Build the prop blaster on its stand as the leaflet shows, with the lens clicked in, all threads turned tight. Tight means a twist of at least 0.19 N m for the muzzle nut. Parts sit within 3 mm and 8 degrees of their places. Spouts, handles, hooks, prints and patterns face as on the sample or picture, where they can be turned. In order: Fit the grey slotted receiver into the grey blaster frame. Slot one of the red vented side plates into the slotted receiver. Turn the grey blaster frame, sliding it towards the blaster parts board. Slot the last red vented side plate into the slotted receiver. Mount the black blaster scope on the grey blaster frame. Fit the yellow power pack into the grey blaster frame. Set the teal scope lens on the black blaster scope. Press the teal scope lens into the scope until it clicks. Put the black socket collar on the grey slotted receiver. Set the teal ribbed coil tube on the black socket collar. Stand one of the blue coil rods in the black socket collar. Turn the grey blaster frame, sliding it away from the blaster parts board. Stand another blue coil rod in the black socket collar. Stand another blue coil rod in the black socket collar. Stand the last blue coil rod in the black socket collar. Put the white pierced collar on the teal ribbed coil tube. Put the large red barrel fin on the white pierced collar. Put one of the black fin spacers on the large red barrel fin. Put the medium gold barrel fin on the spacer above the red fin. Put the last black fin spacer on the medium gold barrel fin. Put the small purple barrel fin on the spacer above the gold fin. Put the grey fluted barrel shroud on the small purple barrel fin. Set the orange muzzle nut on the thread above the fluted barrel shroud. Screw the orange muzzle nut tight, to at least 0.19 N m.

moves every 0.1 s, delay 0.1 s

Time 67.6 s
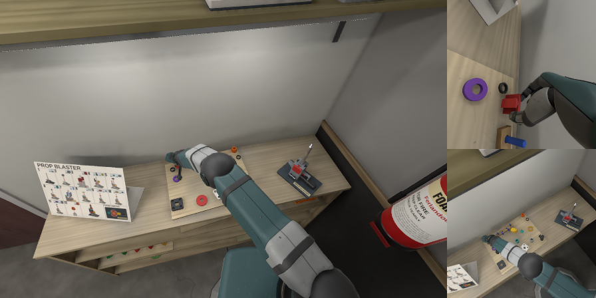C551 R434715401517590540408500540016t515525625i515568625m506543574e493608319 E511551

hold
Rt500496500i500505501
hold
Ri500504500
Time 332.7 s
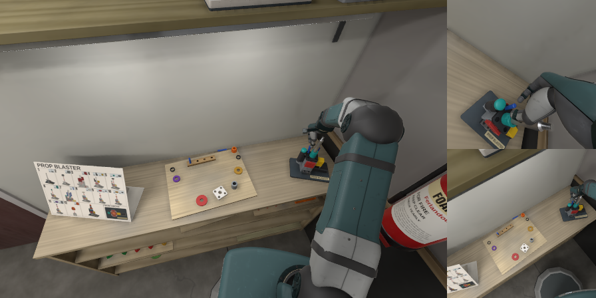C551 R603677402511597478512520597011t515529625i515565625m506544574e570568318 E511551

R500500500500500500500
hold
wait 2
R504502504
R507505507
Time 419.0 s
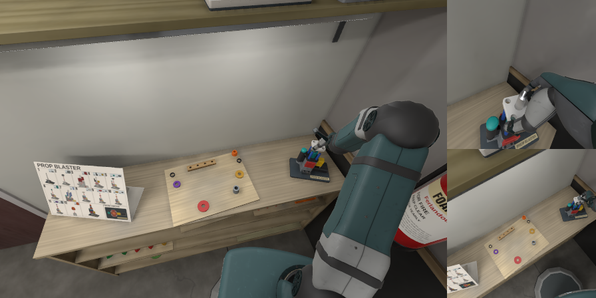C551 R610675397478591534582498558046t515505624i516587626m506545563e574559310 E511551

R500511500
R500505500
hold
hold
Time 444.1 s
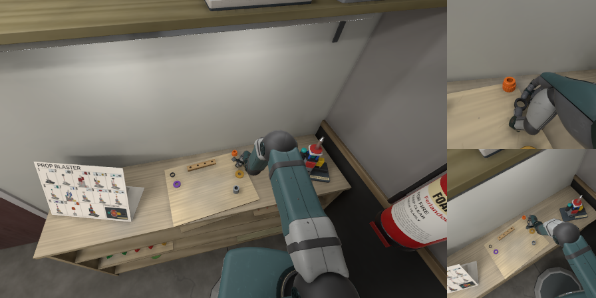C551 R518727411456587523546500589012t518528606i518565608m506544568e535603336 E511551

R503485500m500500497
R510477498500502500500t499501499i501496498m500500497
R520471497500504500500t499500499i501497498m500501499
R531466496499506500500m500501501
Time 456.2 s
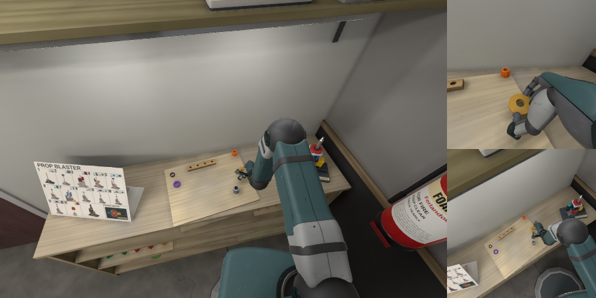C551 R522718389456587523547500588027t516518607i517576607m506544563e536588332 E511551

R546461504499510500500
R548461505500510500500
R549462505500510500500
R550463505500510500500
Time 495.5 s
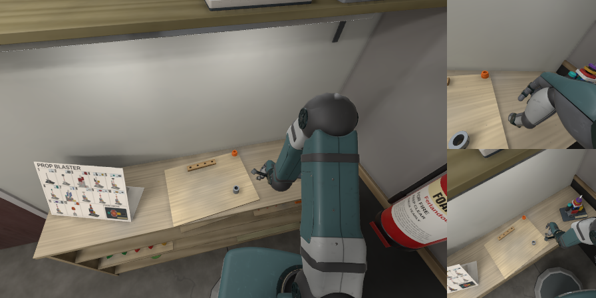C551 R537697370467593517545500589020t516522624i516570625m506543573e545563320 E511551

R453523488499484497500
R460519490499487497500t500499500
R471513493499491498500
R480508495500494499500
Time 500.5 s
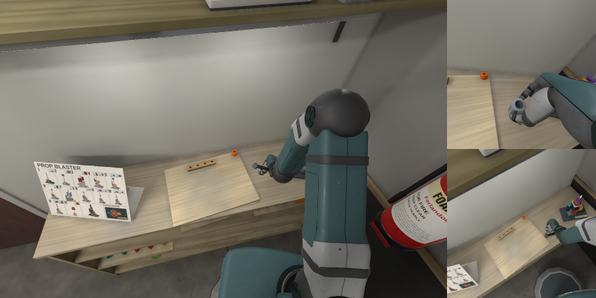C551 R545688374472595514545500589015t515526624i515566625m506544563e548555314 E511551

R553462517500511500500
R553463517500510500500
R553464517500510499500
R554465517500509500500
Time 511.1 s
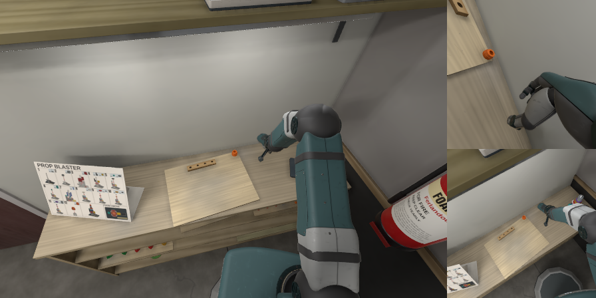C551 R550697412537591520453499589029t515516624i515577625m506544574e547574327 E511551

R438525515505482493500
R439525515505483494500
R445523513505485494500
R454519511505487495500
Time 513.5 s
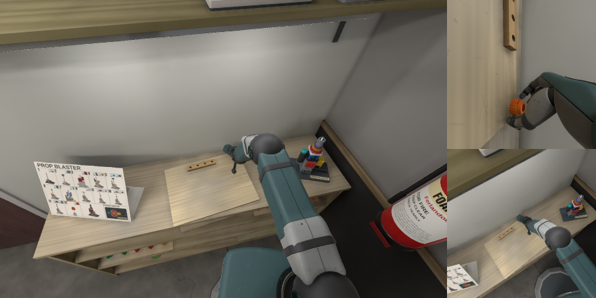C551 R512723423538581545424500564029t515517624i515577625m506544574e526605334 E511551

Rt500505500i500496500
Rt500504500i500496500
R500499500t500504500i500496500
Rt500504500i500496500
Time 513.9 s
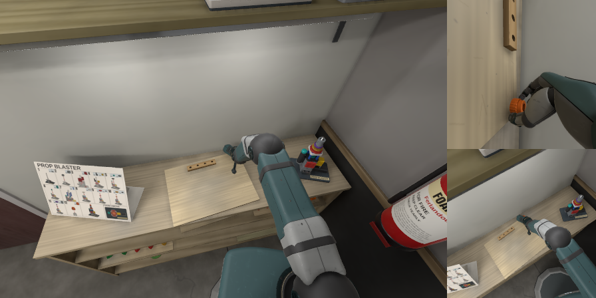C551 R512723423538581545424500564020t515523625i515572625m506544574e526605334 E511551

Rt500505500i500496500
Rt500502499i500498500
Rt500508498i501493498m500500499
Rt501513497i502487497m500500497
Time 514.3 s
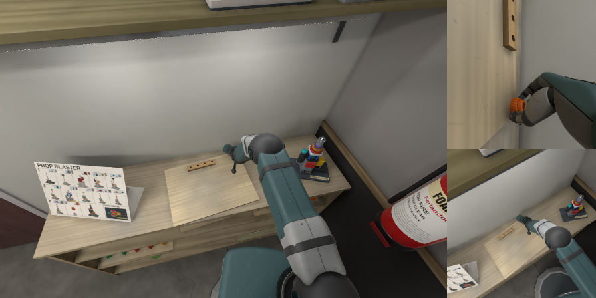C551 R512722423538581545424500564017t515525624i515570625m506544574e526605334 E511551

Rt501515496i502485496
Rt501515496m500500497
Rt501515496i502485496m500500497
Rm500500497
Rm500500497
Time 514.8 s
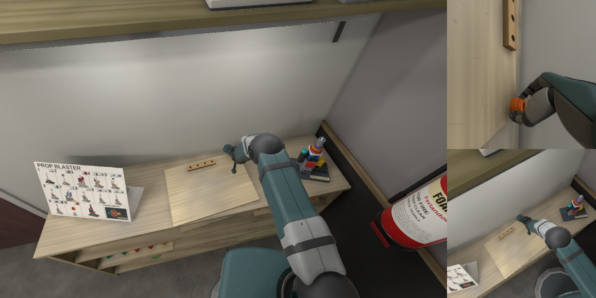C551 R512722423538581545424500564015t515526624i515569625m507544570e526605334 E511551

hold
Rm500500497
R501496500
R501488500m500500497
R506480498500501500500
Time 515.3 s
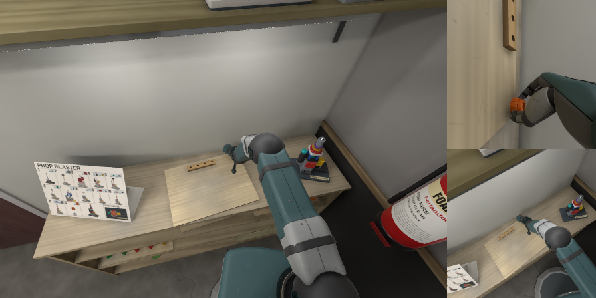C551 R512722423538581545424500564015t515526624i515569625m507544565e526604334 E511551

R515476495500502500500
R526473492500504500500m500501499
R538469490500506500500
R546466489500507500500
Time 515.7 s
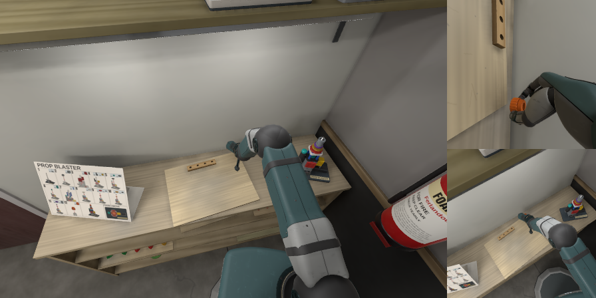C551 R518712421539581544426500567015t515526624i515569625m507544563e529594333 E511551

R551465488500508500500
R553464487500509500500
R554464487500509500500
R554464487499509499500
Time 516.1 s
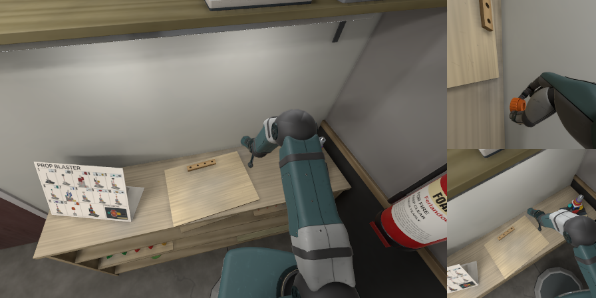C551 R538697415544581539434499575016t515526624i515569625m507545563e539578329 E511551

R554464487499509499500
R555464486500510500500
R555464486500510500500
R555464487500510500500
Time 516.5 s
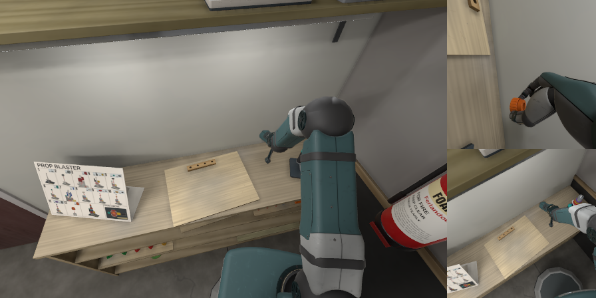C551 R560682409549581533444500583016t515526624i515569625m507545563e549564321 E511551

R554464487500510499500
R554464487499510499500
R554465486499510500500
R553467487500510500500
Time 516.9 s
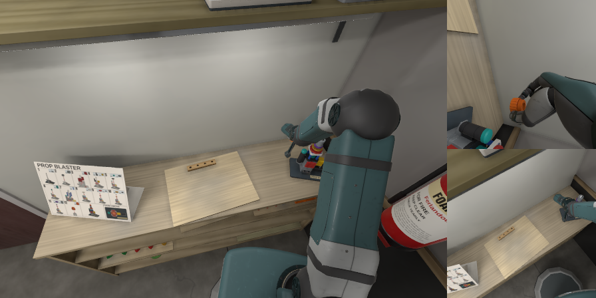C551 R582667403553581526457500590016t515526624i515569625m507545563e557554311 E511551

R550470488500509499500
R542477490500507499500
R532487492500506500500
R523497495500504500500
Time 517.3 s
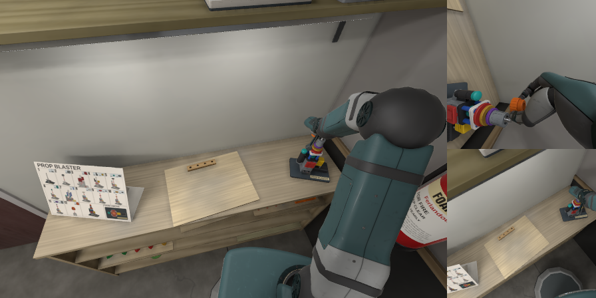C551 R602654398556580519469500595016t515526624i515569625m507545563e563548303 E511551

R515506497
R508508498500501499500
R503504499
R501501499
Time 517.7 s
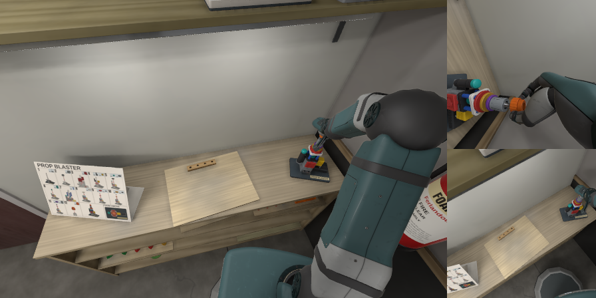C551 R608655396557580516472500596016t515526624i515569625m507545563e565549303 E511551

hold
hold
hold
R500503500
R500506499501500500500
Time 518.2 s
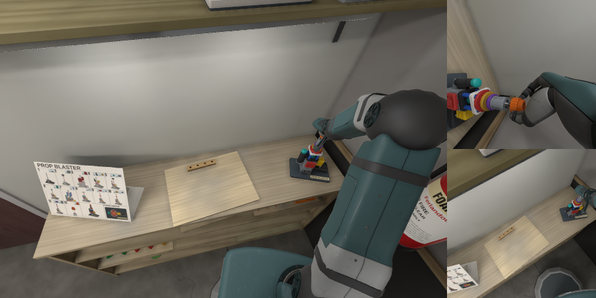C551 R609655396558580516473500596016t515526624i515569625m507545563e565549303 E511551

R500507499
R500506500
hold
hold
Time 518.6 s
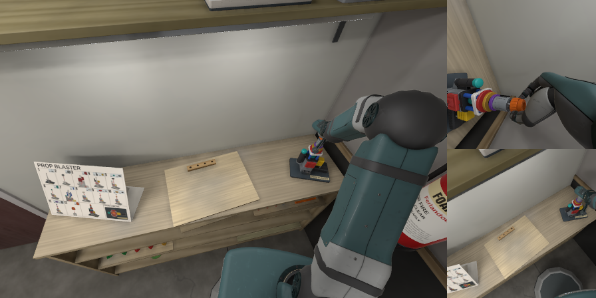C551 R609658396558580517473499596016t515526624i515569625m507545563e566550304 E511551

hold
hold
hold
R499500501499502504500
R499500502497506508500
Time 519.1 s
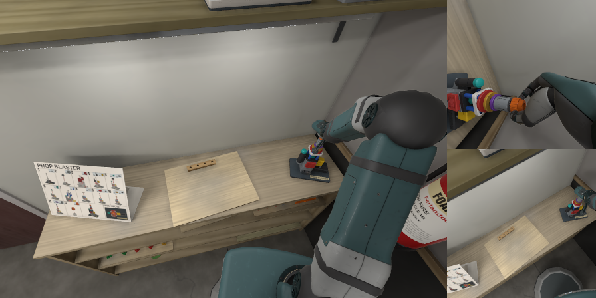C551 R609658396558580517473499596016t515526624i515569625m507545563e566550304 E511551

R501499503497511514500t503515496
R502499503497517519500
R503499503498522522500
R504499502499525522500
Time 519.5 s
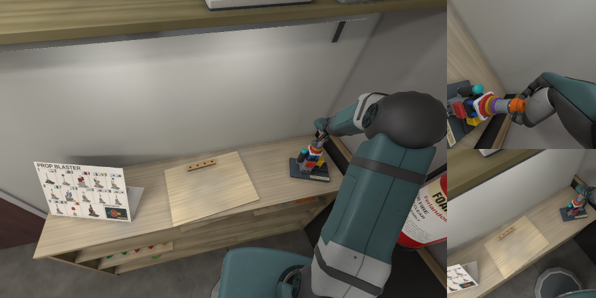C551 R609658397543590506488499599016t514525624i515568625m507545563e567551305 E511551

R504499501501526522500
R504500501503527521500
R504500500506527519500
R504500499507528518500
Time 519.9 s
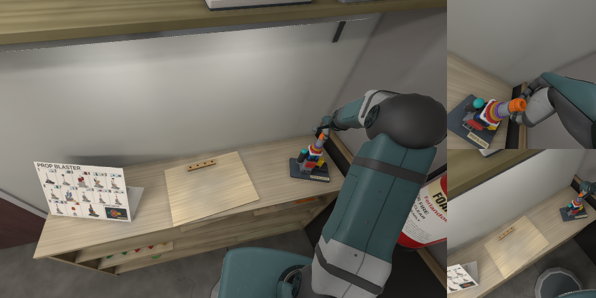C551 R609658397513599497526500597016t514525624i515568625m507545563e569553306 E511551

R503501498509528518500
R503501498511527517500
R502501497513527516500
R502502496515526515500
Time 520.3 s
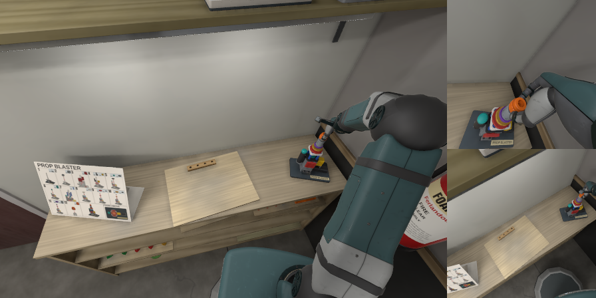C551 R610658397488599510562500579016t515525624i515568625m507545563e571552305 E511551

R502502496517524514500
R501502496517521513500
R500502497515516510500
R500502498511510506500
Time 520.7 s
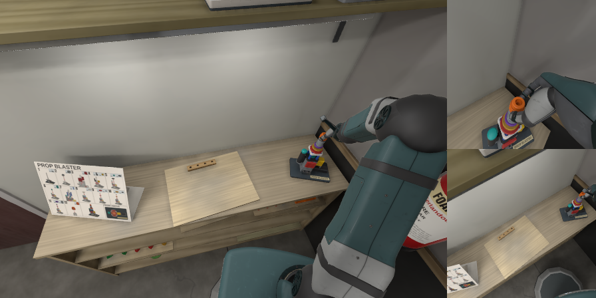C551 R610658396477589539585500552016t515525624i515568625m507545563e571551303 E511551

R500501499506505503500
hold
hold
R500500500
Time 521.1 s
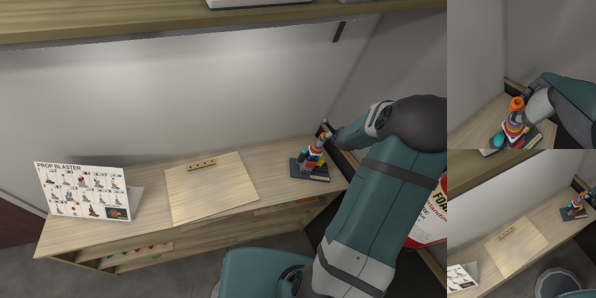C551 R610658396476583550590500544016t515525624i515568625m507545563e571551303 E511551

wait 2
Rt502508499i501493499
Rt499500500i500499500
Rt500498500i500502500
Rt500496500i500504500
Rt500493500i500508500m500499503
Rt500493500m500499506
R500500500t500496500m500500506
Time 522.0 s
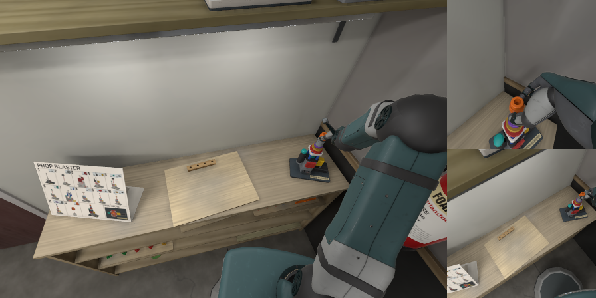C551 R610658396476583550590500544024t515520625i515573625m507544563e571551303 E511551

Rm500500506
Rm500500505
Rm500500504
R500499500498498498500
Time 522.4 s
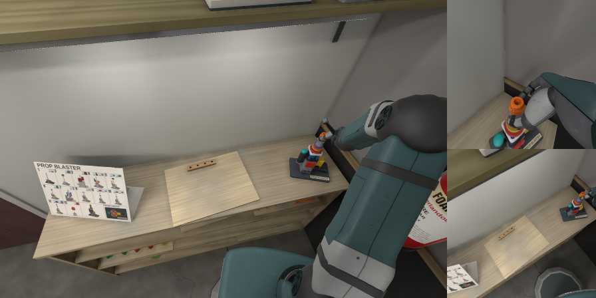C551 R610658396476583550590500544029t515516625i515577625m507544572e571551303 E511551

R500498501495494495500
R500497503490487490500m500500501
R499495504485480485500
R498495505482473481500
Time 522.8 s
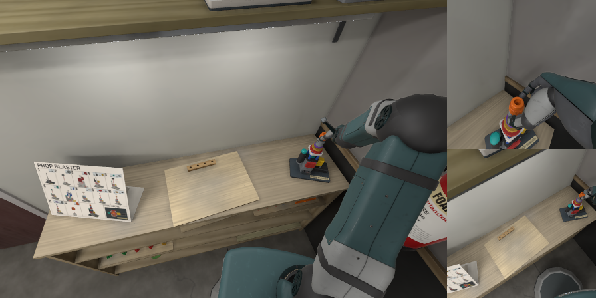C551 R610658396478588541585497552030t515516625i515577625m507544574e571550303 E511551

R497494506479468479500
R496495506478464479500
R496496506479462479500
R495497505480461480500
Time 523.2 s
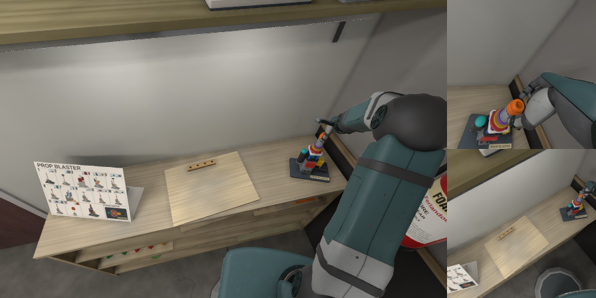C551 R610656397495600507552497585029t515516625i515577625m507544574e570551304 E511551

R494497504480460481500
R494498503481459482500
R494499502482458483500
R494501500483457484500
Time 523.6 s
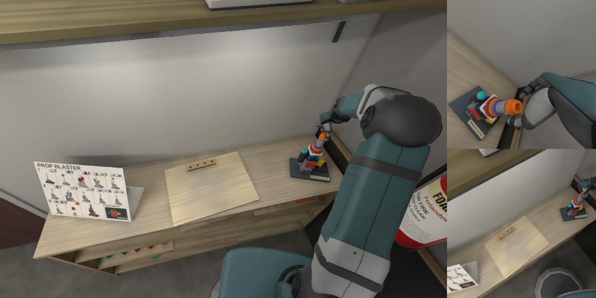C551 R609655398527595484498517598029t515516625i515577625m507544574e569554308 E511551

R494501499483457485500
R495501498484456487500
R496502497485456488500
R497502496485455489500
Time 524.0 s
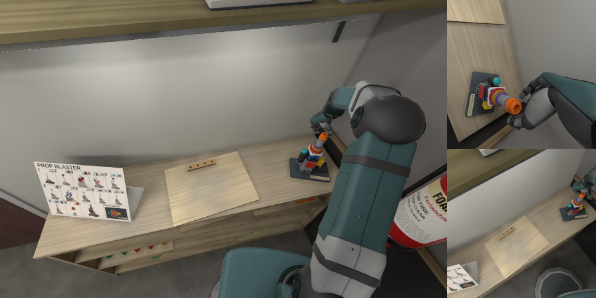C551 R608655398557582490448545572029t515516625i515577625m507544574e567557311 E511551

R498501495485454491500
R499502494486454492500
R500502494487454494500
R501502494487454495500
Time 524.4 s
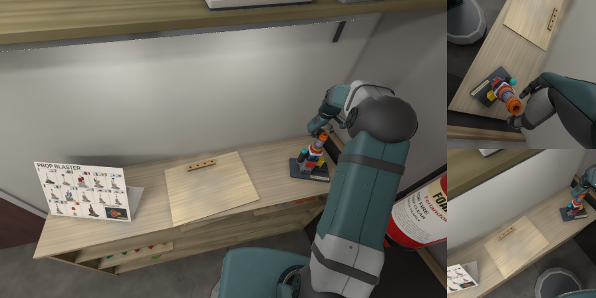C551 R607655397566573516425565515029t515516625i515577625m507544574e567559313 E511551

R503501494487454497500
R504501494489457499500
R505500496491462500500
R504500497493471501500
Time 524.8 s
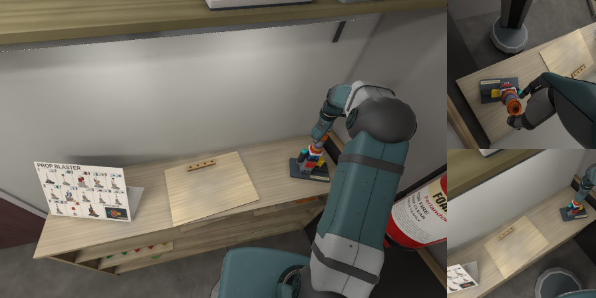C551 R607656395550576542439565456029t515516625i515577625m507544574e568560313 E511551

R503501498495480501500
R502501499497488501500
hold
R500499500
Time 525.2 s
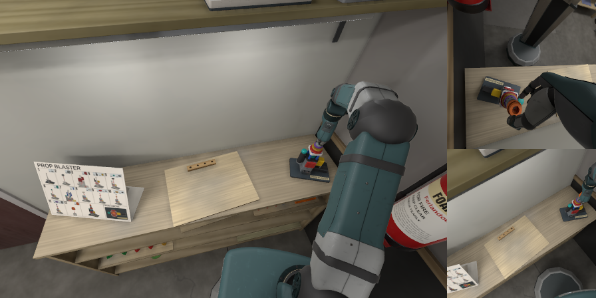C551 R608656394533580550456560433029t515516625i515577625m507544574e569561314 E511551

hold
hold
hold
R500501501t500505500i500496500
R500501502
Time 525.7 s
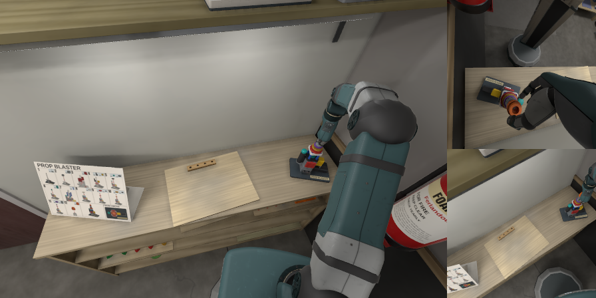C551 R608656395533580550456560433029t515516625i515577625m507544574e569561314 E511551

Rt500505500i500496500
Rt500505500i500496500
Rt500504500i500496500
Rt500505500i500496500
Rt500500499i500496500
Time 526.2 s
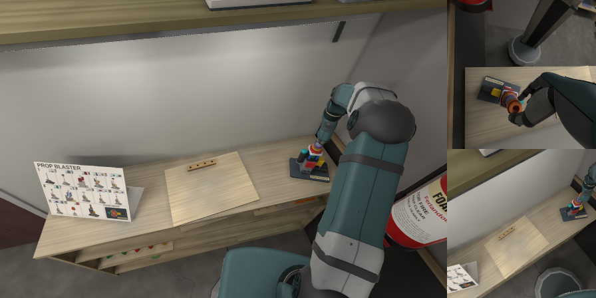C551 R608656395533580550456560433019t515523625i515570625m507544574e570562315 E511551

Ri500496500
R500500500500501500500t500499500i500496500
R499500501500506500500t500505499i500497499
R498500502500513500500t500508499i500495499m500500498
R497500503500523500500t500508499m500500497
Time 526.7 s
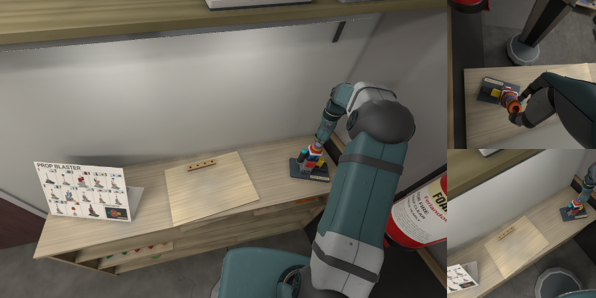C551 R608656395536580548452560436017t515524624i515567625m507544574e569562315 E511551

R497500504500532500500i501495499m500500497
R496501506500540500500i501494498m500500497
R497501507500547500500t501506499
R498501508500550500500i500494499
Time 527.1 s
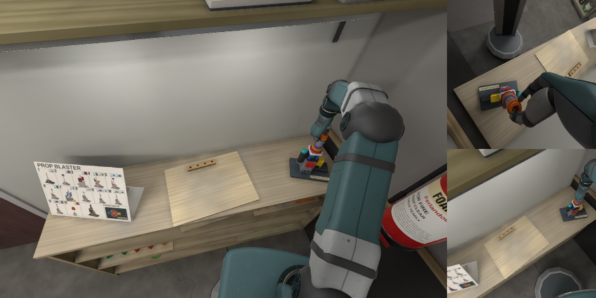C551 R607656396555580525427560467014t515526624i516566625m507544570e569565318 E511551

R499501508500550500500
R501500508500550500500
R503500508500551500500
R504501507500551500500t502507499
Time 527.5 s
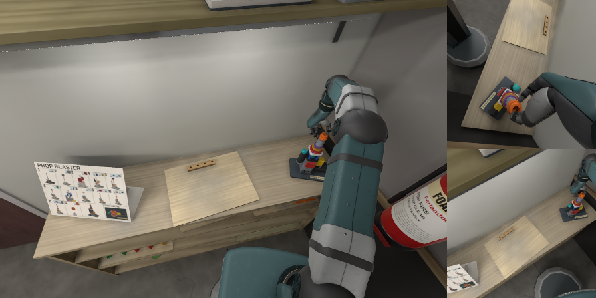C551 R607656398557580481424560525014t514526624i515566625m507544570e570574323 E511551

R505501506500551500500
R506501505501550500500i501494499
R507501504501550500500
R508500502500551500500
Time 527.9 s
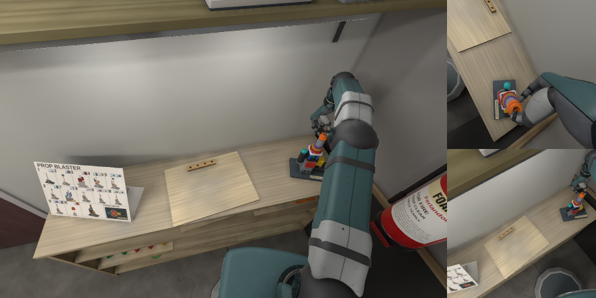C551 R608656399529580447461560570014t514526624i515565625m507544569e574585326 E511551

R508501501500551500500
R508501499500551500500
R508501497500551500500t504507499
R507501496500551500500
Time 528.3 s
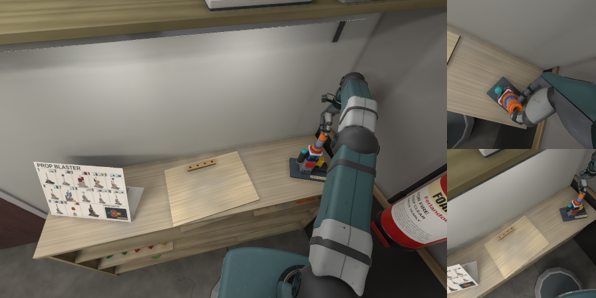C551 R610656399485580441519560577013t513527624i515566626m507544570e578591326 E511551

R506501494500551500500
R505501493500550500500
R504501492500550500500
R502501492500551500500
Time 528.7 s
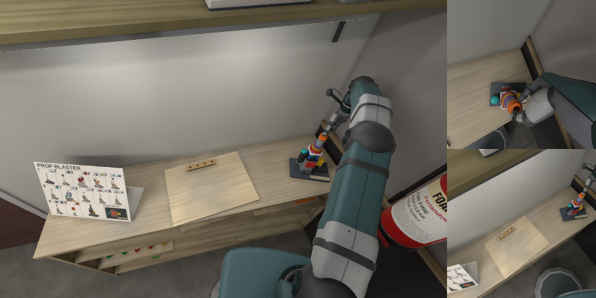C551 R611656398450580467566560544013t514527624i515566626m507544570e580584323 E511551

R500501491500551500500
R498501491500550500500
R497502492500550500500
R495502492500551500500
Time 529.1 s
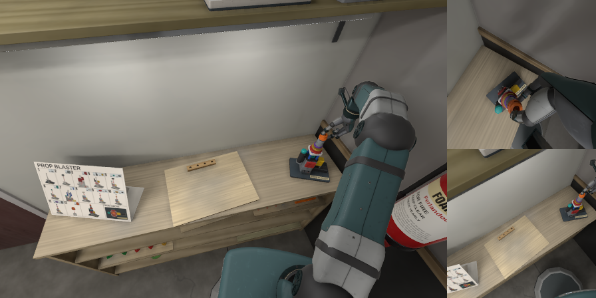C551 R612656397441580510579560487013t514528624i515567626m507544570e579573317 E511551

R494501493500551500500
R492501494500551500500
R491502495499550500500
R491502497499550500500
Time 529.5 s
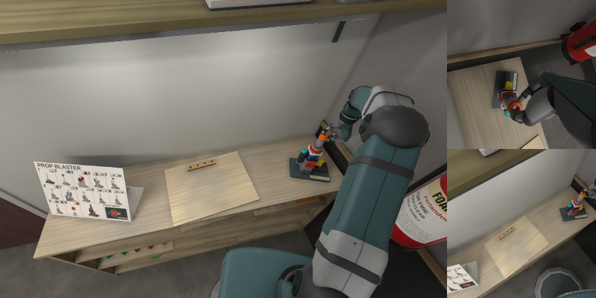C551 R611656395463580548549560437013t515528624i515567626m507544570e576564313 E511551

R491502499500548500500
R492501500500543500500
R493502501500536500500
R495502501499526500500
